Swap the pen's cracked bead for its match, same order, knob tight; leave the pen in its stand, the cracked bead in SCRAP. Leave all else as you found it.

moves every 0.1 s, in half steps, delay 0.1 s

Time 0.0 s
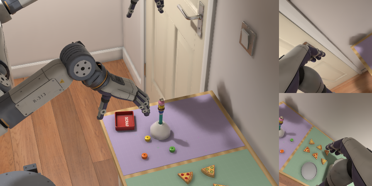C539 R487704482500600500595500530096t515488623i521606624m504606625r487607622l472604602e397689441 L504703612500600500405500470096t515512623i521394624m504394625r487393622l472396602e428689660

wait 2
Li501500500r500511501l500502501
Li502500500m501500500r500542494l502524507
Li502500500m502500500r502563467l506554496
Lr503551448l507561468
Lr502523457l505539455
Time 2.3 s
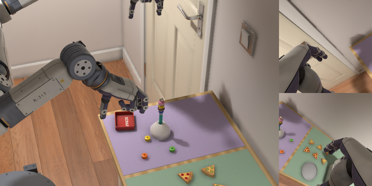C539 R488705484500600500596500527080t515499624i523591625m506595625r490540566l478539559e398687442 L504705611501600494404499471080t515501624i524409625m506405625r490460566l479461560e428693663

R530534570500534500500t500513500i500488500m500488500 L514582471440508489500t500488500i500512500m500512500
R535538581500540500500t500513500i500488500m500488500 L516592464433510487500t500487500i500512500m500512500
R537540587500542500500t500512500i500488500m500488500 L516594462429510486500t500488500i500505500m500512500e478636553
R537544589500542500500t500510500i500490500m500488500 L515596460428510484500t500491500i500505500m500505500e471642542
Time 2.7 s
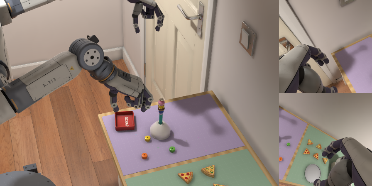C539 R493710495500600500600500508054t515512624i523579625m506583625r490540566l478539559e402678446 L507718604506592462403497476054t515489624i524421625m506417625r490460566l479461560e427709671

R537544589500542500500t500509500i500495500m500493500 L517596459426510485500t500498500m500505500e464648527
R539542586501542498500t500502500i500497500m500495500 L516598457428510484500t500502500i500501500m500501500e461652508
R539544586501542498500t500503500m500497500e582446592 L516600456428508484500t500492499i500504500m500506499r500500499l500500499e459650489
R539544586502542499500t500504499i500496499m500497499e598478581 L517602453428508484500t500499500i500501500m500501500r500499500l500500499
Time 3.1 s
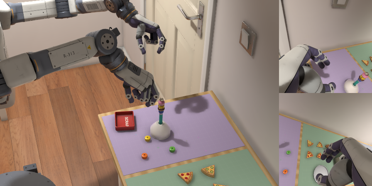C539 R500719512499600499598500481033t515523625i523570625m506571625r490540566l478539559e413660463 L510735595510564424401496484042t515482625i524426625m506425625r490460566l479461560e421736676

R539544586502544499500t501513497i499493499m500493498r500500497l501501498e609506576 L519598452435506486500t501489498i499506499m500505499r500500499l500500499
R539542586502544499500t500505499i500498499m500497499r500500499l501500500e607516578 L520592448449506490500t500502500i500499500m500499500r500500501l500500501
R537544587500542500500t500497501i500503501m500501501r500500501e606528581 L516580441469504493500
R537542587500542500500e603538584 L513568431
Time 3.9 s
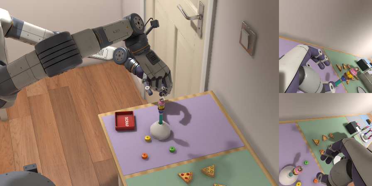C539 R514735544500600500574500433029t515525624i523569626m506568625r490540566l479539559e450666494 L515763571509521403400500491038t515479624i524427625m506427625r490460567l478461560e416767657

R511512524500512500500e538550514 L505518467
R503506510500506500500e518528505
L499502498
hold
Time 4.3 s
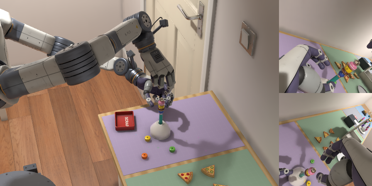C539 R517738550499600500566500425029t515525624i523569626m506568625r490540566l479539559e459676498 L516768563510521403400500490038t515479624i524427625m506427625r490460567l478461560e417769651

hold
R502514499500506500500t500502500i500498500m500499500 L502512487t500496500i500505500m500504500
R502530499500512500500t500507499i500496499m500497499r500500499e514522506 L505522474
R502546499500518500500t500502500i500499500m500499500r500500499e521538508 L504528459t500496500m500504500
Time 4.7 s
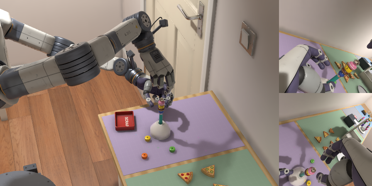C539 R517738550500600500565500424028t515525624i523568626m506568625r490540566l479539559e459677498 L516768563510521403400500490036t515479624i524428625m506428625r490460567l478461560e417769650

R501552498500520500500i500499500m500499500r500500499e525548505 L505524455t500492499i500504499m500503499r500500499l501500499
R499548498500518500500r500500501e521544506 L505518455t500499500i500501500m500501500
R500538500500516500500e516536506 L504510463t501492498i499504499m500504499r500500498e511492476
R498522501e509522503 L501504477t500503501i500498501m501500501r500499500e509492489
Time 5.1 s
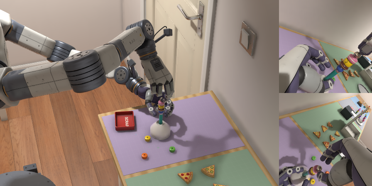C539 R517747550500600500556500417024t515528624i523566625m506567625r490540566l479539559e463684500 L516772554510521403400500490024t515472624i524433625m506432624r490460566l479461559e418770644

R500510500 L502500491r500500501l500500501
R500502500 Lm500498501r500500501
hold
hold
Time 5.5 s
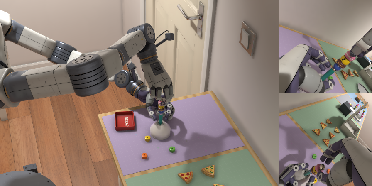C539 R517750550500600500552500415024t515527624i523566625m506567625r490540567l479539559e464687500 L517773552510521403400500490028t515475625i524432626m506432625r490460566l479461560e420769642

Rt500505500i501495500m500495500 Lt500494500i500507500m500505500
hold
Rt500505500i500494500m500495500 Lt500494500i500507500m500505500
Rt500505500i500494500m500495500 Lt500495500i500507500m500505500
Rt500505500i500494500m500495500 Lt500495500i500507500m500505500
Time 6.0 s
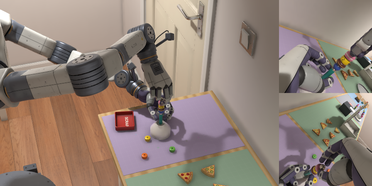C539 R517750550500600500552500415014t515532625i524560626m506561625r490540567l479539559e464687500 L517773552510521403400500490015t515468625i524439626m506437625r490460566l479461560e420769642

Rt500505500i500494500m500495500 Lt500495500i500507499m500505500
Rt500500499i500497500m500497500 Lt500499500i500503499m500505500
Rt501507497i499497498m500497498r500500499 Lm500505500
Rt502514495i498495497m500495497r500500497l500501498 Lt500494498i499505499m500502499
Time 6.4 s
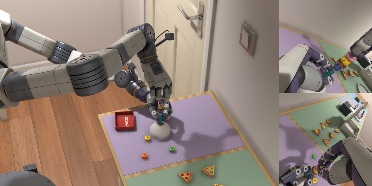C539 R517750550500600500552500415008t515534624i524555626m506557626r490540566l479539559e464687500 L517773552510521403400500490009t515467625i524443626m506443626r490460566l479461560e420769642

Rt502520493i498493497m500494496l501500497 Lt501486496i498508498m500503498r500500498l500500498
Rt502518494r500500497l501500497 Lt501481493i498511496m500506496r500500497
Rt502516494i498492497m500493496r500500497l501500497 Lt502480493i497511496m499508496l501500497
R500500500500494500500t501515495r500500497 Lr500500497l501499497
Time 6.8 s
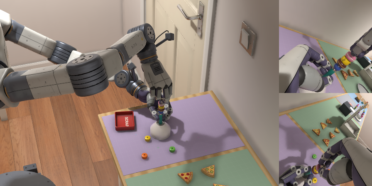C539 R517750550500600500552500415005t515537624i524556625m506558625r490540563l479539556e464687500 L517773551510521403400500490006t515465624i524444626m506443625r490460564l479461558e420769642

R500500500500484500500r500500497l500500498e491482492 Lr500500497
R500500500500468500500r500500497l500500498 Li498512495r500500497l500500498
R500498500500454500500 Lr500500497l500500498
R500500500500438500500r500501497l500501498
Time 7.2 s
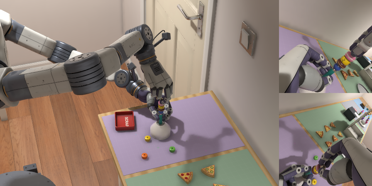C539 R517750550500600500563500423005t515536624i524556625m507557625r490540559l479539553e463685499 L517773552510521403400500490006t515465625i524444626m506443625r490460561l479460555e420769642

R499500498500424500500 Lr500499497l500499498
R499500498500408500500e464496423
R499500498500394500500e456492415
R500500500502386499500m499493497r499501499l500501499e452494418 Li497511496r500499498l500499498
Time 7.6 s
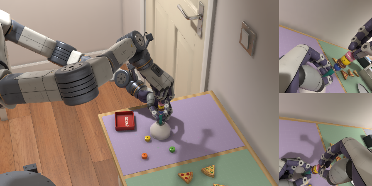C539 R517750550499600500594500465005t515536624i524555625m507557624r490541557l479540552e459685488 L517773551510521403400500490006t515465625i524444626m506443625r490459558l478459553e420769642

R500500500502386499500e454492430
R500500500502392499500e458484452
R502500499502402499500r500502499l500501500e469490468 Lt501482494r499498499
R502500499502412499500
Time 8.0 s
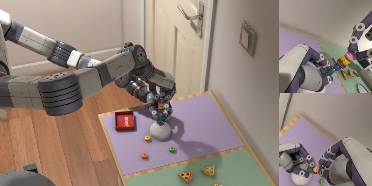C539 R517750550500600499593501536005t515536624i523556625m506557625r490541556l478541551e450682475 L517773552510521403400500490006t515465624i524443626m506443625r490458556l478458551e420769642

R504500499502416499500
R501500498500416500500
R502500499500416500500
R500500500500410500500
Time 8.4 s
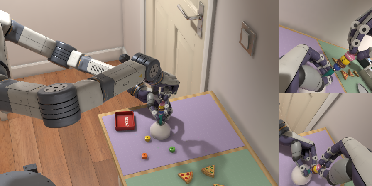C539 R517750550500600499560501580005t515536624i523556625m506557625r490543556l478542551e449688470 L517773551510521403400500490006t515465625i524443626m506443625r490457556l478458551e420769642

R501500502500404500500
R502500499501394502500e545524553
R500500500501386502500e550496581
R501500502500380500500e552474610
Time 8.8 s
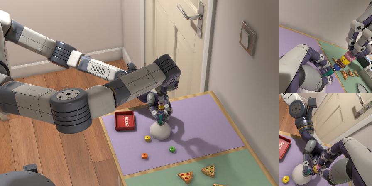C539 R517750550500600499501501600005t515536624i523556625m506557625r490543556l478542551e455696474 L517773551510521403400500490006t515465625i524443626m506443625r490457556l478458551e420769642

R501502502500380500500e551468633
R500500500500396500500e538472624
R500500500500436500500
hold
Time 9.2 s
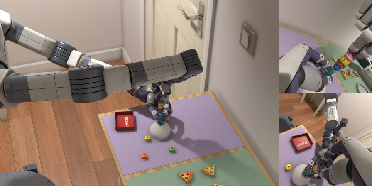C539 R517750550500600501435500576005t515536624i523556625m506557625r490543556l478542551e465691496 L517773552510521403400500490006t515465625i524444626m506443625r490457556l478458551e419769642

R499500496
hold
Rt501513496i499494498m500494498
R501500502500502500500t500506498i500497499m500497499
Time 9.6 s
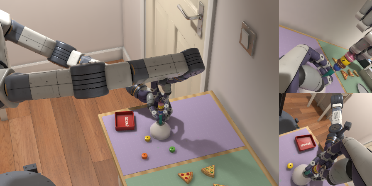C539 R517750550500600500432500573005t515536624i523556625m506557625r490543556l478542551e465691499 L517773552510521403400500490006t515465625i524444626m506443625r490457556l478458551e420769642

R502500501500510500500t500499500i500501500m500501500
R502502499500546500500t500497500i500503500m500503500e484500448
R502502499498588501500t500496500i500505500m500505500e465498404
R501500498500616500500t500494500i500508500m500507500r500499504l501498502
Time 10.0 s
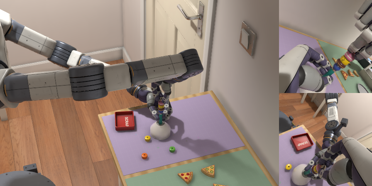C539 R517751550500600499453501588012t515533624i524559625m506561625r490543556l478542551e463691491 L517773552510521403400500490006t515465625i524444626m506443625r490457556l478458551e420769642

R499496498501626498500i500507500l500499503
R498498501501626498500i500504500m500502500r500498507l501498506
R499498502502624499500r500500504e436416469
R501500502502604499500r500501503l500500503
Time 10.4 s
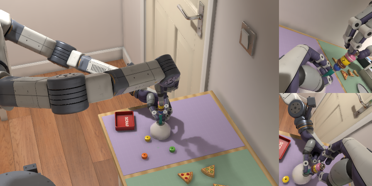C539 R517750550500600499532501595022t515529624i524565625m506565625r490541563l479539557e451681477 L517773552510521403400500490006t515465625i524444626m506443625r490457556l478458551e420769642

R500498500502576499500r500500502l500500502
R500500500500556500500l500500502
R500500500500548500500
R500500500500546500500r500499501e480432565
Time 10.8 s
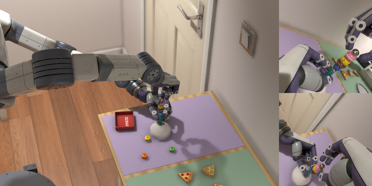C539 R517750550499600500566500575022t515529624i524565625m506565625r490541564l478539559e446669482 L517773552510521403400500490006t515465625i524444626m506443625r490457556l478458551e420769642

R500500500500548500500e485454546
R500500500498548501500r500499501e492478521
R500500500500548500500e497496505
R500500500500548500500r500500501e501500504
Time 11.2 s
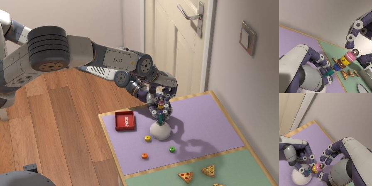C539 R517750550499600500588501548022t515529624i524565625m506565625r490540566l478540559e443660491 L517773552510521403400500490006t515465625i524444626m506443625r490457556l478458551e420769642

R502500499500548500500e506502505
R502500501500552500500e511506507
R502500501500572500500e521516513
R501500502500594500500e535530519
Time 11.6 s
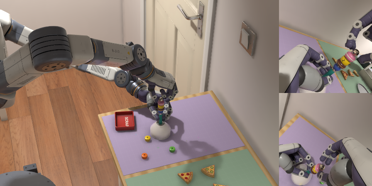C539 R517750550499600500598501521022t515529624i524565625m506565625r490540566l478540559e444661491 L517773552510521403400500490006t515465625i524444626m506443625r490457556l478458551e420768642

R502500501499612498500e554550526
R502500501499620498500e570572531
R500502500500622500500e577594535
R500502500501618502500e579618534
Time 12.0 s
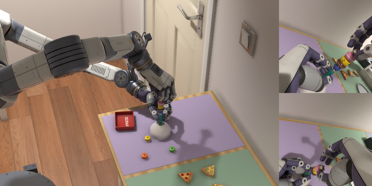C539 R517750550501600500587499451022t515529624i524565625m506565625r490540566l478540559e453669495 L517773552510521403400500490006t515465625i524444626m506443625r490457556l478458551e420769642

R498504499501592502500e563610527
R499504498501550502500
hold
hold
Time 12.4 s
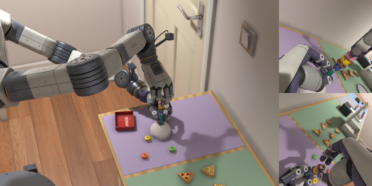C539 R517750550500600500552500415022t515529624i524565625m506565625r490540566l478540559e464687500 L517773552510521403400500490006t515465625i524444626m506443625r490457556l478458551e420768642

hold
hold
hold
R500502500
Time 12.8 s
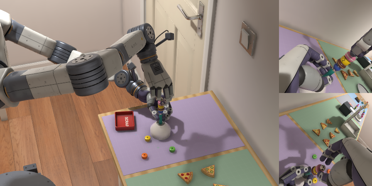C539 R517750550500600500552500415022t515529624i524565625m506565625r490540566l478540559e464687500 L517773552510521403400500490006t515465625i524444626m506443625r490457556l478458551e420769642

hold
hold
hold
R500502500500498500500t500505500i500495500m500496500
R498502499500494500500e498494499
